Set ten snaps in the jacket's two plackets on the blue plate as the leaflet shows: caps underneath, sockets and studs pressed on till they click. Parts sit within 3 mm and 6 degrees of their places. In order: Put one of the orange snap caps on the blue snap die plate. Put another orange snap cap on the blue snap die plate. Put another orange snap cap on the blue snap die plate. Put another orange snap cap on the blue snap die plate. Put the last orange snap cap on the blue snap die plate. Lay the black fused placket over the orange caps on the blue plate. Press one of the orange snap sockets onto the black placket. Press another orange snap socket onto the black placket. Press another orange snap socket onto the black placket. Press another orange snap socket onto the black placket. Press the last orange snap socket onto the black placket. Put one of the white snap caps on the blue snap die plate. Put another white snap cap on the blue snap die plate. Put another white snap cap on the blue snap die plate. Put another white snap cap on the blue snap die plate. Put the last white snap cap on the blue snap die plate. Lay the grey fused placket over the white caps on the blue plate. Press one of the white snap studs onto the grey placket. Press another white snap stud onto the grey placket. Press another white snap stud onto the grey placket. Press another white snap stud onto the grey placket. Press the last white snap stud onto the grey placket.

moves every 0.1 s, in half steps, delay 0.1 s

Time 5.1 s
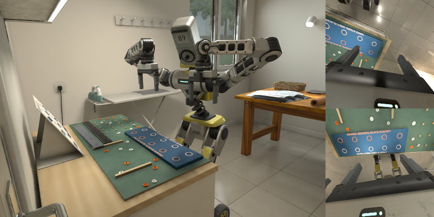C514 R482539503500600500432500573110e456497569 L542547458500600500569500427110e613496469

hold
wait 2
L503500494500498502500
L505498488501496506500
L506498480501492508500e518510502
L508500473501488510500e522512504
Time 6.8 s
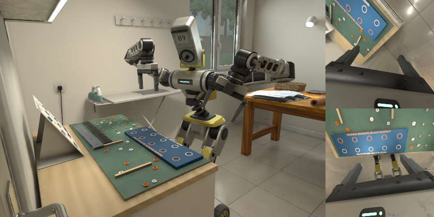C514 R482539503500600500432500573110e455497569 L551555430455589504579542456110e631520469

L474564454510490527500e492580481
L457568460510494525500e480584478
L438570471510498523500e464582475
L417566481506502521500e450570472
L403566490505506516500e438562471
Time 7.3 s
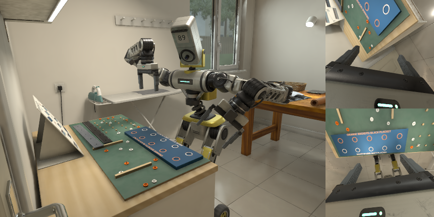C514 R482539503500600500432500573110e455497569 L539572419435575510569564466110e628543464

L388558500501510514500e425550467
L375550511497514512500e416538469
L370540519493516509500e410526470
L367526527488518505500e404514474
L369516533482520502500e404498478
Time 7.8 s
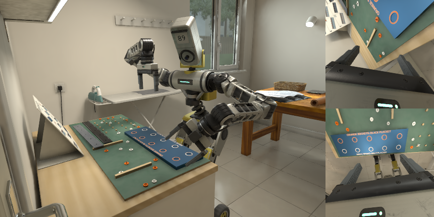C514 R482539503500600500432500573110e456497569 L507586421429568517557570457110e606555455

L375506535480522500500e403482482
L399502535479524492500e409470486
L429500532480524480500e416464493
L456498526480520474500e428456496
L470492518480518472500e436450501
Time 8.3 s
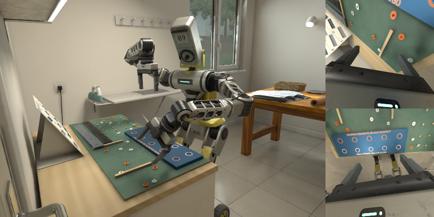C514 R482539503500600500432500573110e456497569 L480587430440578519550555433110e580550451

L491492509485512465500e439450505
L512494505488506455500e441452509
L524490500490500453500e445454509
L527482494488496457500e453456514
L527476492487494463500e461458515
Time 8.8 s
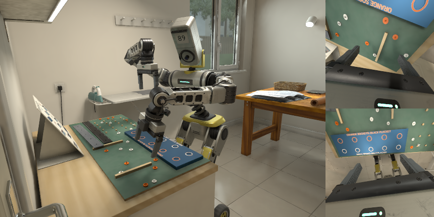C514 R482539503500600500432500573110e456497569 L481585432473596511560526424110e564537452

L525474492489494469500
L521472492490494473500
L517474493492494479500
L512482495493494485500
L508490497
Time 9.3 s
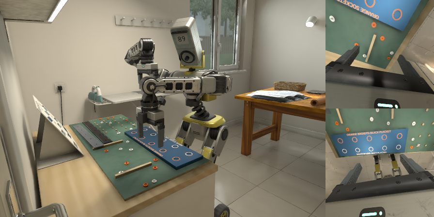C514 R482539503500600500432500573110e456498569 L486578430498600501568502427110e555529455

L502496498498500498500
hold
hold
hold
L500518500500500500460
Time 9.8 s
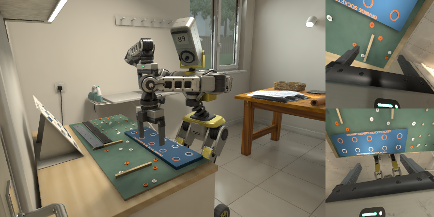C514 R482539503500600500432500573110e456498569 L487577429500600500569500427110e554528456

L500538502500500500460
L500560500500500500460
L500572500500500500460
L500574500500500500460
L500564500500500500474
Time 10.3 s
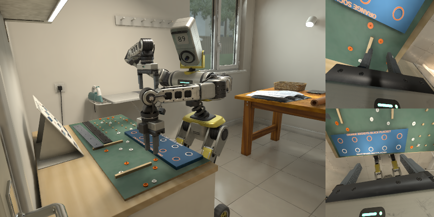C514 R482539503500600500432500573110e456498569 L487591430500600500569500427030e555533455

L500548500
L500532500
L500516500
hold
hold
